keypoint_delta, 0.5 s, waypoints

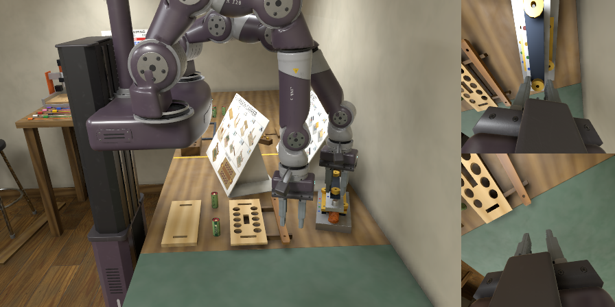R 133 497 752, 0 100 0, 97 0 -25, 33. L 288 510 928, 0 100 -1, 89 0 -47, 31. Base. Camera 1488, -1 39 92, 100 3 0

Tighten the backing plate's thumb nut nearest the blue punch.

R500500500 L500500500495501555506501444 B500500500
